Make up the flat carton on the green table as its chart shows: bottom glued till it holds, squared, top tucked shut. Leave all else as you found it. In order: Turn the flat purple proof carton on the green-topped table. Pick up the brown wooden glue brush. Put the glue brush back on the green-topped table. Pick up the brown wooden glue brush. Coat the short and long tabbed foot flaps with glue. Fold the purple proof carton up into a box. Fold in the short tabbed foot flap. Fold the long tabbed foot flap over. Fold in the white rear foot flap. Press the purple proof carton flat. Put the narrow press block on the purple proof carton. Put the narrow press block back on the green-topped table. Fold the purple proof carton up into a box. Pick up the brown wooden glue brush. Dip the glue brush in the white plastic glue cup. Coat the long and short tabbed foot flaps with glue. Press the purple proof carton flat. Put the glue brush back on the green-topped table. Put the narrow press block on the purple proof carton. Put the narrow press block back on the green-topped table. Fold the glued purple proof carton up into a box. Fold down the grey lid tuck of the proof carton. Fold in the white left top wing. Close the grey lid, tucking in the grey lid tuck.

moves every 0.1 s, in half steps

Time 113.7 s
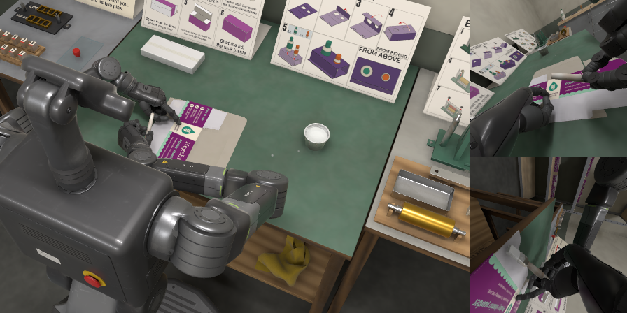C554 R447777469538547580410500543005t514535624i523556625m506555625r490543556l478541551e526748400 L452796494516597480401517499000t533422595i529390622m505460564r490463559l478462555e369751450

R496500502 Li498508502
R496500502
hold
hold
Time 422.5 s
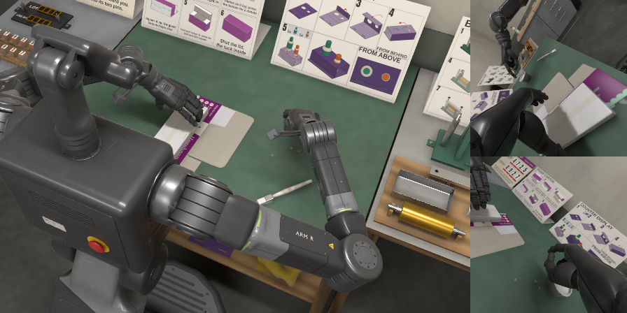C554 R548770461493598519497481598000t532578595i529610621m505540564r490538559l478537554e565734351 L468776484512597523411500546096t515512623i521394624m504394626r487393622l472396602e367740476

hold
hold
hold
hold
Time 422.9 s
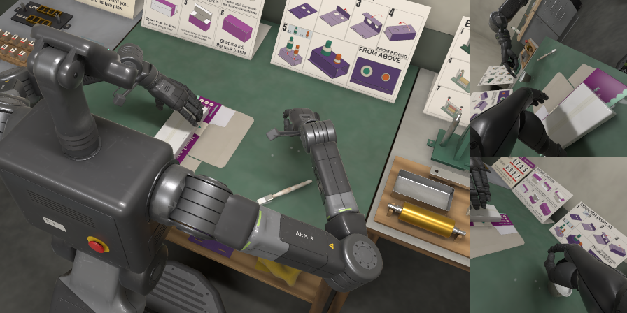C554 R548770461493598519497481598000t532578595i529610621m505540564r490538559l478537554e565734351 L468776484512597523411500546096t515512623i521394624m504394626r487393622l472396602e367740476

hold
hold
hold
hold
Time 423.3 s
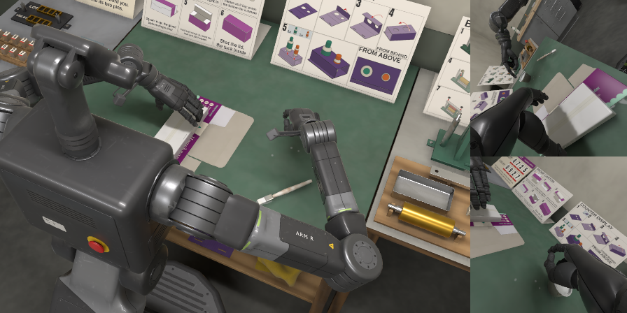C554 R548770461493598519497481598000t532578595i529610621m505540564r490538559l478537554e565734351 L468776484512597523411500546096t515512623i521394624m504394626r487393622l472396602e367740476

hold
hold
hold
hold
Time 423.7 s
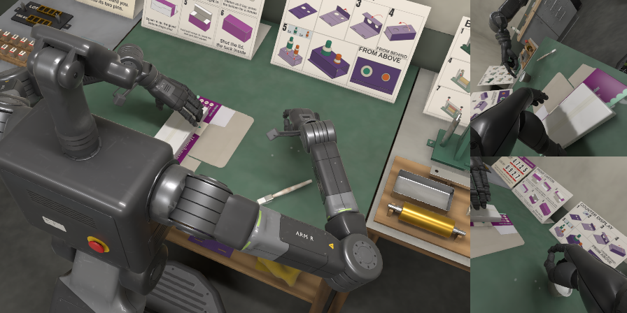C554 R548770461493598519497481598000t532578595i529610621m505540564r490538559l478537554e565734351 L468776484512597523411500546096t515512623i521394624m504394626r487393622l472396602e367740476

hold
hold
hold
hold
